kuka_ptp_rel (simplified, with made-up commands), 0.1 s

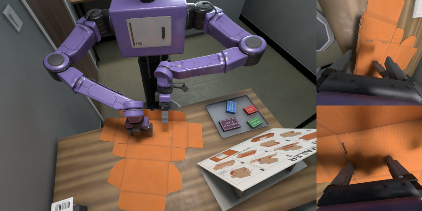R joints 86 28 74 94 -70 -87 98, 491 -77 855, 1 0 -100, 11 99 0, 94. L joints 87 35 79 124 -94 -95 28, 430 50 920, 39 -3 -92, 92 -9 39, 94. Torso joints 773. Base. Camera 839 37 1579, -57 -2 -82, 3 100 -5

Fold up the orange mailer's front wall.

R: PTP_REL {A1 -0.01, A2 -0.01, A3 0.02, A4 -0.08, A5 0.05, A6 -0.01, A7 -0.08}
R: GRIP(94.0)
L: PTP_REL {A1 -0.78, A2 0.12, A3 -0.16, A4 0.26, A5 -0.86, A6 -0.13, A7 0.34}
